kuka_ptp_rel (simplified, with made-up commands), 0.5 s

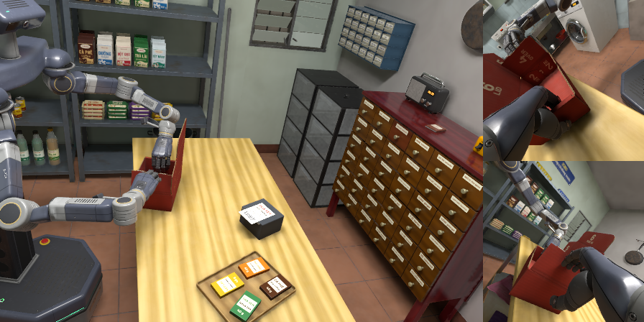R joints 46 56 -57 61 122 -86 -82, 535 -150 938, 4 65 -76, 5 76 65, 65, tips 15 7 125, 21 86 125, 4 87 125, -13 88 122, -28 89 109. L joints 41 75 -89 74 110 -68 -67, 513 121 853, 0 -2 -100, 2 100 -2, 6, tips 15 -36 124, 21 -57 125, 4 -56 125, -13 -55 122, -27 -54 109. Torso joints 529. Base. Camera 809 -1178 1727, 3 86 -51, 99 5 15

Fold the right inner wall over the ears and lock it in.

R: PTP_REL {A1 -3.30, A2 1.52, A3 -5.80, A4 6.42, A5 -9.03, A6 7.95, A7 6.67}
R: GRIP(65.1)
R: SET_index({index_x 0.8, index_y 1.1, index_z 0.0})
L: PTP_REL {A1 -0.10, A2 0.27, A3 0.13, A4 -0.02, A5 0.17, A6 -0.27, A7 0.14}
L: GRIP(0.0)
L: SET_thumb({thumb_x -0.1, thumb_y 3.4, thumb_z 0.4})
L: SET_index({index_x 0.2, index_y -1.2, index_z 0.3})
L: SET_middle({middle_x -0.3, middle_y -2.6, middle_z 1.1})
SET_torso({t1 -1.5})
